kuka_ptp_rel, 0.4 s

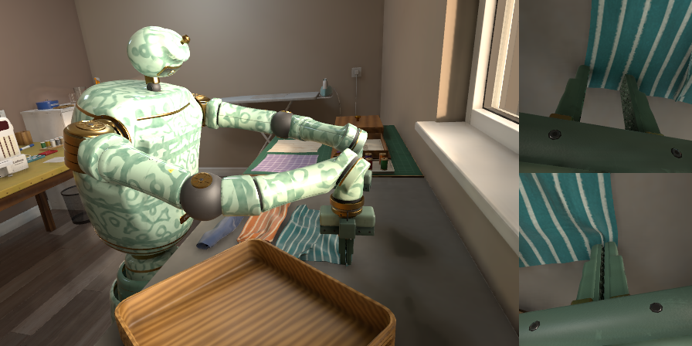R joints 88 14 -67 53 105 -115 -24, 658 -138 14, -2 2 -100, 99 13 -1, 2. L joints 93 12 -80 56 111 -108 -17, 647 100 15, -1 -2 -100, -100 7 0, 34. Torso joints 199. Base. Camera 718 -804 454, -33 89 -33, 94 32 -8

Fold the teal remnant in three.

R: PTP_REL {A1 0.04, A2 -0.10, A3 0.01, A4 -0.23, A5 -0.03, A6 0.03, A7 -0.14}
R: GRIP(2.7)
L: PTP_REL {A1 -0.34, A2 -0.29, A3 0.06, A4 -0.62, A5 -0.49, A6 0.41, A7 -0.54}
